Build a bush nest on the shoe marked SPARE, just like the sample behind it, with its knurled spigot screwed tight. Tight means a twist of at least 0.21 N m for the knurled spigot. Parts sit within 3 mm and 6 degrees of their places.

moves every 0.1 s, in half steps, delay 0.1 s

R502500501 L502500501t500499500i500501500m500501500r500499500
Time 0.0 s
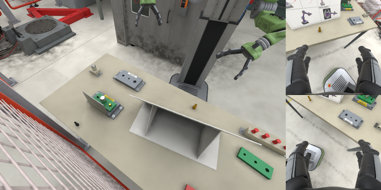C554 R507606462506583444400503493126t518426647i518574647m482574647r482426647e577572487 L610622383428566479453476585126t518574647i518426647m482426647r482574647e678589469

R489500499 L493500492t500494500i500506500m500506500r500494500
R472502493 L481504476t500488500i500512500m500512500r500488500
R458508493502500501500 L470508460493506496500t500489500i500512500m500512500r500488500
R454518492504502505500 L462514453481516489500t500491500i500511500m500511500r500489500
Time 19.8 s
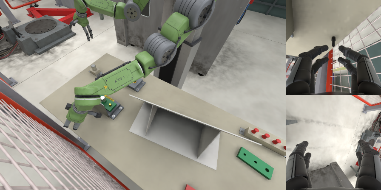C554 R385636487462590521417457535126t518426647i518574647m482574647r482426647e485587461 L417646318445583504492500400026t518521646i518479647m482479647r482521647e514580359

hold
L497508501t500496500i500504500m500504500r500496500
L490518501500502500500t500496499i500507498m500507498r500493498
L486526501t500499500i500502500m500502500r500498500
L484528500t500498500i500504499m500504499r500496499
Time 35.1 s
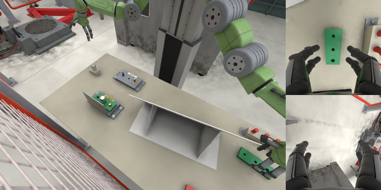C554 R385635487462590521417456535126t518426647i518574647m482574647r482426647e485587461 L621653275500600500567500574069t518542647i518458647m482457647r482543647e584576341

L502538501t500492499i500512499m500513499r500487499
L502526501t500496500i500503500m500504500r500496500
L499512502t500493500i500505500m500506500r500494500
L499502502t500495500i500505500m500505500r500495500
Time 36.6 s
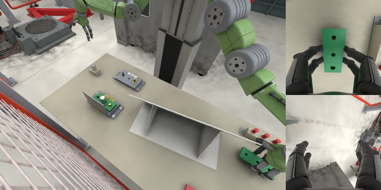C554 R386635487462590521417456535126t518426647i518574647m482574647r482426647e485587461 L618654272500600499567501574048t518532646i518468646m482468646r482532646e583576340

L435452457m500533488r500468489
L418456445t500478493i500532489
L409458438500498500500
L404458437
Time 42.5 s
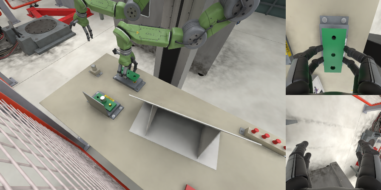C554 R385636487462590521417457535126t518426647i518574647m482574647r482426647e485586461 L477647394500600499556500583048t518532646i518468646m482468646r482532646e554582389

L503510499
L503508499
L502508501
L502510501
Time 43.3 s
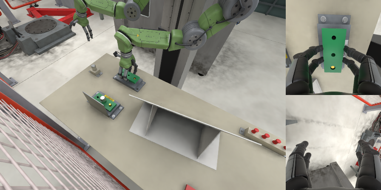C554 R385636487462590521417457535126t518426647i518574647m482574647r482426647e485586461 L477652394500600499556501583048t518532646i518468646m482468646r482532646e553583389

L502508501
L502508501
L502510501
L502510501
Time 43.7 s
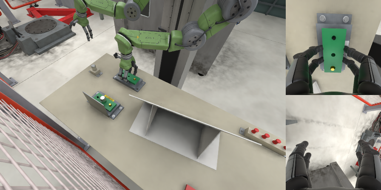C554 R385636487462590521417457535126t518426647i518574647m482574647r482426647e485586461 L477655394500600499556501583048t518532646i518468646m482468646r482532646e553584389

L503506499
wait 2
L503502499t500489498i500517496m500518496r500483496
L503502499500498500500t500501500i500501500m500501500r500500501
Li500499500m500499500r500501500
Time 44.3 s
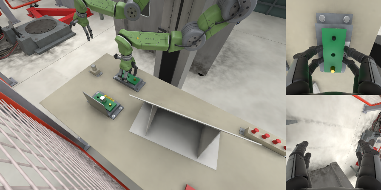C554 R385636488462590521417456536126t518426647i518574647m482574647r482426647e485586461 L477655394500600499555501583050t518533646i518467646m482467647r482532646e553584389

L504502500500500500500t500501500i500499500m500499500r500501500
Lt500501500i500498500m500499500r500502500
Lt500502500i500498500m500498500r500502500
Lt500509500i500492500m500491500r500510500
Lt500508500i500492500m500489500r500512500
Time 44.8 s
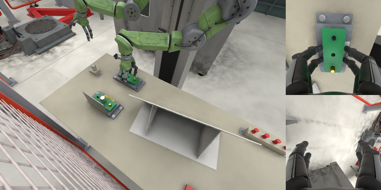C554 R385636488462590521417457536126t518426647i518574647m482574647r482426647e485586461 L477655394500600499555501583055t518535646i518464646m482465647r482534646e553584389

Lm500489500r500512500
Lr500509500
R501498498t500502500i500499500m500499500r500502500
R497498485504490497500t500507500i500493500m500493500r500507500 L503486499m500502499r500498500
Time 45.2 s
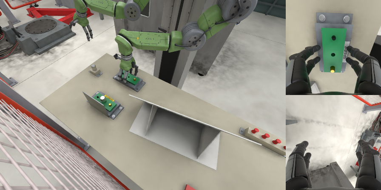C554 R385636488462590521417456536126t518426647i518574647m482574647r482426647e485586461 L477655394500600499555501583069t518543646i518458646m482453647r482547646e553584389

R493498467508478493500t500512500i500488500m500488500r500512500 L501464498m500503500r500496500
R489498450514462487500t500511500i500489500m500489500r500511500 L498448487m500503500
R487500438517450482500t500508500i500489500m500489500r500511500 L499446472497500501500
R488500431518438480500t500506500i500489500m500489500r500511500 L499446449493500505500
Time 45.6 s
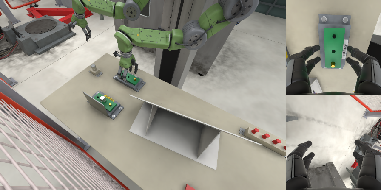C554 R383636480464591521409460515106t518439647i518561647m482561647r482439647e482585461 L477648392500600499555501583070t518543646i518457646m482456646r482544646e554582389

R492498432521432479500t500505500i500489500m500489500r500511500 L496448429490500510500m500501500r500499500
R499498436521428479500t500505500i500489500m500489500r500511500 L492448411486500513500
R506498437519428478500t500507500i500489500m500489500r500511500 L495448399482500515500
R511498440519424478500t500508500i500489500m500489500r500511500 L493448393479500518500
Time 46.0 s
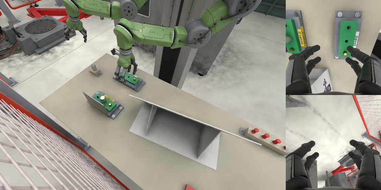C554 R382636466468593518410476465086t518446647i518548647m482548647r482452647e478583460 L475637377492599491555511583070t518543646i518457646m482457646r482544646e557580389

R513498441519420478500t500509500i500489500m500489500r500511500 L494448391476500519500
R519498442517416478500t500509500i500488500m500488500r500512500 L492448392478500520500
R521498443517414478500t500509500i500488500m500488500r500512500 L492450395479500518500
R525500443517412478500t500508500i500489500m500489500r500511500 L493454402480500516500
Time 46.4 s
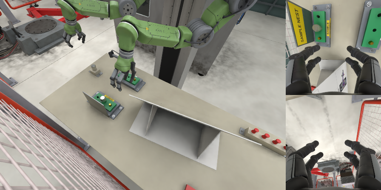C554 R384636453474596514442497418061t518457647i518534647m482534647r482466647e476581458 L473627354479595478552530580070t518543646i518457646m482457646r482543646e558581390

R527500444516408479500t500511500i500494500m500494500r500506500 L493458414483500514500
R527500444513408480500t500512500i500496500m500496500r500504500 L494468433490500510500
R527500444512406479500t500502499i500495499m500495499r500505499 L496476450493500505500
R529498445511406481500t500509497i500484495m500484495r500515495e493480492 L499486472
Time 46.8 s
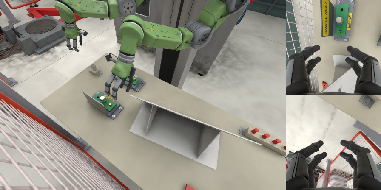C554 R390636441481598511505512401039t518470647i518526647m482526647r482474647e475578456 L471619337471591469549541576070t518543646i518457646m482457646r482543646e555582388

R530498446510406483500t500505500i500500499m500500499r500500499e496476491 L501492489e497508498
R534500448507408483500t500507499i500495498m500495498r500505498 L503498499499500502500
R535500449504410484500t500500501i500508502m500508502r500492502
R536498452503414486500 L502498501
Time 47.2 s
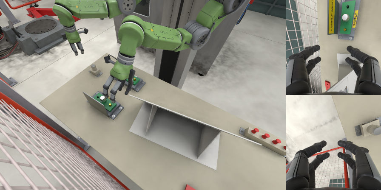C554 R396636429488599507567513427027t518476646i518519645m482519645r482481645e475574455 L471618334471590468549543576070t518543646i518457646m482457646r482543646e555583388

R541500454502418488500
R546498459501422489500
R548498463501426489500
R555500467499428490500
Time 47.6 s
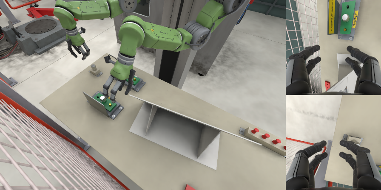C554 R404636420493600504597507476034t518475646i518525646m482525646r482475646e477572454 L471618334471590468549543576070t518543646i518457646m482457646r482543646e555583388

R560504470499428490500
R559508473498438492500e523504508
R502498501500500500500e500500500
hold
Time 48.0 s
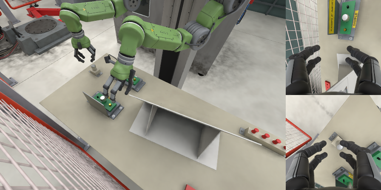C554 R414637415498600502599502516034t518475646i518525646m482525646r482475646e480572455 L471618334471590468549543576070t518543646i518457646m482457646r482543646e555583388

hold
hold
hold
R500498500
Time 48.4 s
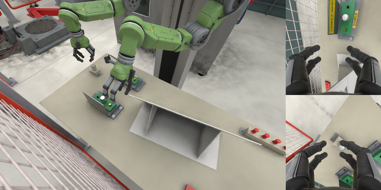C554 R412637416497600502600503509034t518475646i518525646m482525646r482475646e479571455 L470618334471590468549543576070t518543646i518457646m482457646r482543646e555583388

R489496491
R473492483
R457490474
R450490470
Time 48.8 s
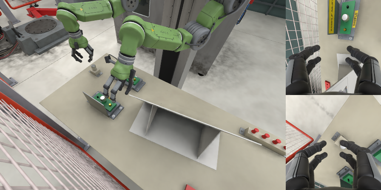C554 R408636413497600502600503509034t518475646i518525646m482525646r482475646e474571451 L471618334471590468549543576070t518543646i518457646m482457646r482543646e555583388

R456490473
R468490480
R485492489
hold
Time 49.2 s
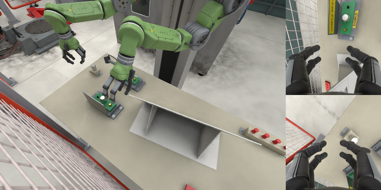C554 R399635408498600502600502509034t518475646i518525646m482525646r482475646e467570447 L470618334471590468549543576070t518543646i518457646m482457646r482543646e555583388

hold
hold
R508500502500484500500
R516502504500466500500
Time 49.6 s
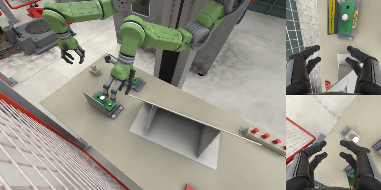C554 R400634408497600502599503513034t518475646i518525646m482525646r482475646e467570447 L471618334471590468549543576070t518543646i518457646m482457646r482543646e555583388

R524502506501448498500
R528502507501434498500
R528502507501420498500
R528502507501412498500
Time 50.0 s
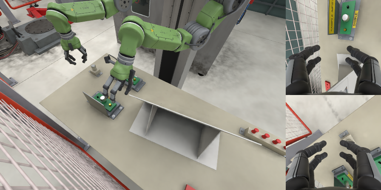C554 R404635409497600501588502548034t518475646i518525646m482525646r482475646e471569450 L471618334471590468549543576070t518543646i518457646m482457646r482543646e555583388

R528502507501414498500e517500510
R524502506501422498500e516512509 Le498500499
R519502506501428498500e512508507
R518502505499434497500e510502506
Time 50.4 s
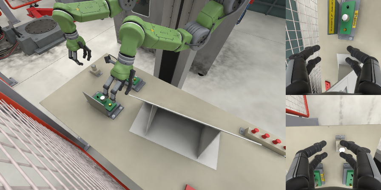C554 R409635410498600501545500589034t518475646i518525646m482525646r482475646e475570452 L471618334471590468549543576070t518543646i518457646m482457646r482543646e555583388

R519502504499436497500e510508506 Le500496500
R518502505501438498500e510508506
R516502504501442498500
R516502504500446500500
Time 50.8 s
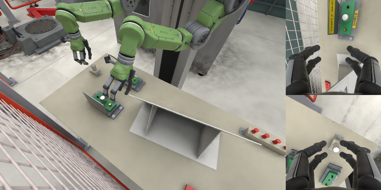C554 R412636411499600501501500600034t518475646i518525646m482525646r482475646e477571453 L471618334471590468549543576070t518543646i518457646m482457646r482543646e555582388

R516504504500448500500e510506506 Le500498500
R516504504500450500500e510510506
R514504503499454497500
R514504503499458497500
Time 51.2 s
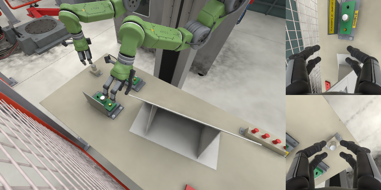C554 R415637411499600500465500594034t518475646i518525646m482525646r482475646e479572454 L471618334471590468549543576070t518543646i518457646m482457646r482543646e555582388

R514506503500460500500
R516508504500460500500
R502498501500500500500
hold
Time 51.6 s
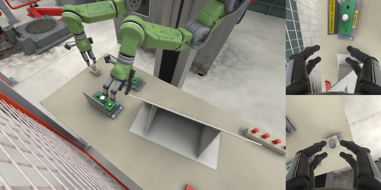C554 R418638412500600500444500583034t518475646i518525646m482525646r482475646e481571455 L471618334471590468549543576070t518543646i518457646m482457646r482543646e555582388

hold
hold
hold
R500498500
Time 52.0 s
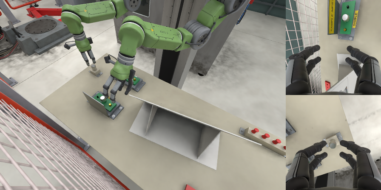C554 R417638411500600500448500585034t518475646i518525646m482525646r482475646e480571455 L471618334471590468549543576070t518543646i518457646m482457646r482543646e555582388

R489496491
R474494481
R459490470
R452490466
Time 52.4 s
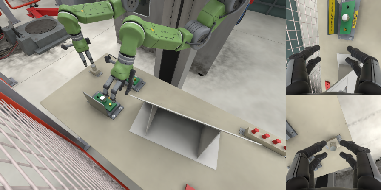C554 R412637408500600500448500585034t518475646i518525646m482525646r482475646e475571451 L471618334471590468549543576070t518543646i518457646m482457646r482543646e555582388

R457488471
R469490478
R485494489
hold
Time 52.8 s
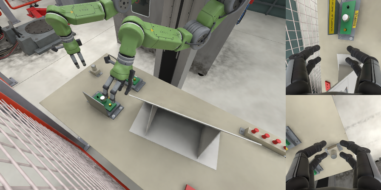C554 R404635403501600500448500585034t518475646i518525646m482525646r482475646e468570446 L470618334471590468549543576070t518543646i518457646m482457646r482543646e555582388

hold
hold
hold
Re500510500 Le498498499
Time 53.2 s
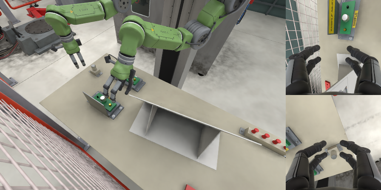C554 R405635403500600500448500585034t518475646i518525646m482525646r482475646e468570447 L471618334471590468549543576070t518543646i518457646m482457646r482543646e555582388

hold
hold
R516498509500494500500
R530500519500488500500
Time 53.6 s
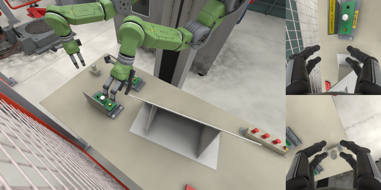C554 R405635403500600500447500585034t518475646i518525646m482525646r482475646e469571447 L470618334471590468549543576070t518543646i518457646m482457646r482543646e555581388

R541502525499482502500
R544504527499478502500
R543506526500476500500
R536508525501478498500
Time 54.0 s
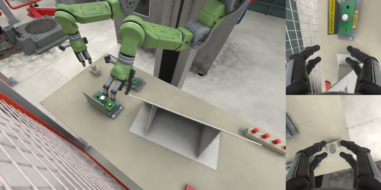C554 R415636409499600500433500574034t518475646i518525646m482525646r482475646e478572453 L471618334471590468549543576070t518543646i518457646m482457646r482543646e555582388

R532514520501482498500
R527522517500486500500
R516526512500490500500
R509528505
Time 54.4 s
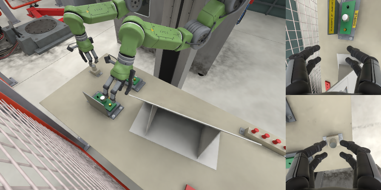C554 R419640412500600500427500568034t518475646i518525646m482525646r482475646e482573456 L471618334471590468549543576070t518543646i518457646m482457646r482543646e555582388

R503518502
hold
hold
hold
R502508501t500504500i500496500m500496500r500504500
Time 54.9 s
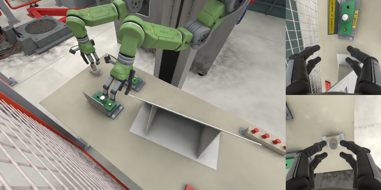C554 R419643412500600500427500568034t518475646i518525646m482525646r482475646e482574456 L471618334471590468549543576070t518543646i518457646m482457646r482543646e555582388

R502520501
R501528503t500504500i500496500m500496500r500504500
R501530503t500504500i500496500m500496500r500504500
R501524503t500502499i500497499m500497499
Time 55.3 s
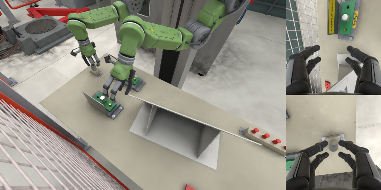C554 R419649412500600500427500568023t518481646i518520646m482520646r482480646e482576456 L471618334471590468549543576070t518543646i518457646m482457646r482543646e555582388

R502518501t500506498i500491497m500491497r500509497
R502510501499498502500t500504500i500497500m500497500r500503500
Rt500502501i500498501m500498501r500503501
Rt500502502i500499502m500499502r500501502
